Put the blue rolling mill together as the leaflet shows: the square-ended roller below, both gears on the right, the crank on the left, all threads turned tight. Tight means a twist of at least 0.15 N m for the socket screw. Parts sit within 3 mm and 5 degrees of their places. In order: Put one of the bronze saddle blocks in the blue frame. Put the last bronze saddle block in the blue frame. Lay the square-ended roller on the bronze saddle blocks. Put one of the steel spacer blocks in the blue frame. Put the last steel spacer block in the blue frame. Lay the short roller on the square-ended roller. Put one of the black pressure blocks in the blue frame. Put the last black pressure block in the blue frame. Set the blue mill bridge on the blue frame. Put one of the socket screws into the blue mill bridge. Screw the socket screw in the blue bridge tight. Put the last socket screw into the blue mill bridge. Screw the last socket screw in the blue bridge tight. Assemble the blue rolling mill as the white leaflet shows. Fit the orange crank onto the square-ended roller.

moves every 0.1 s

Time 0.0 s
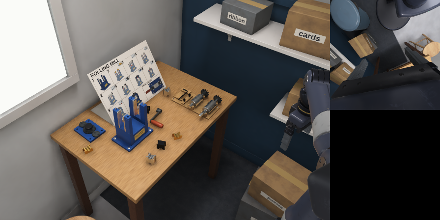C543 R600689422500600500420500440110e581623341

hold
B503499501
B509497502
B518493504
B528489507
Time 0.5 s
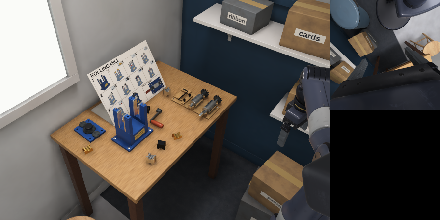C543 R598689427500600501421500439110e580623344

B536486509
B543484510
B550482512
B556480514
B560479515
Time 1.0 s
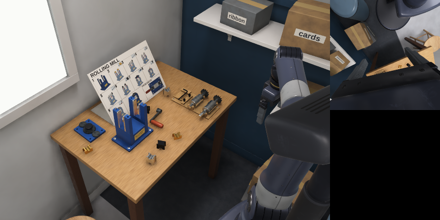C543 R585689455500600501424500435110e572623369

B563478515
B564477515
B564476516
B563477516
B560478515
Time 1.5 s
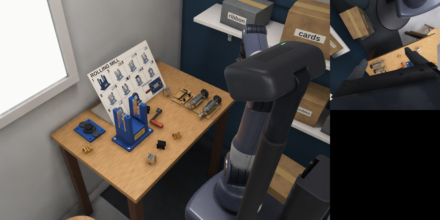C543 R567689490500600500428500431110e559623403

B556480513
B550482512
B544484511
B536486509
B527490507
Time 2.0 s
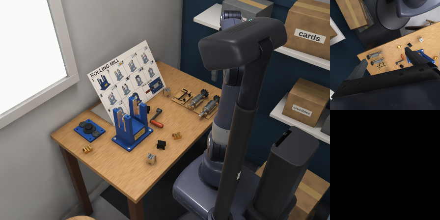C543 R553689513500600500430500428110e548623428

B519493505
B510496502
hold
hold
hold
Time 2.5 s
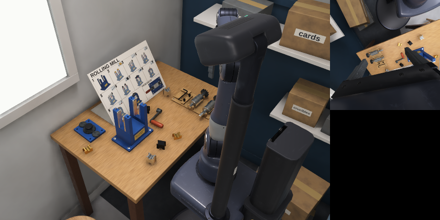C543 R551689516500600500431500428110e545623433

hold
R498500499500501500460
R491500493500503500460
R480500486500506500460
R468499479500510500460
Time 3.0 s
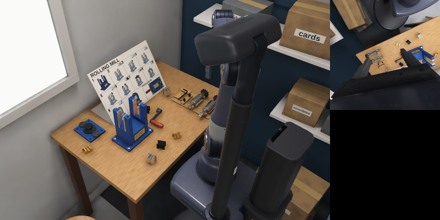C543 R545689512500600500426500433083e546623429

R459499473500513500461
R455500469500514500500
R454502470500515501500
R453506473500516501500
R452511477499516501500
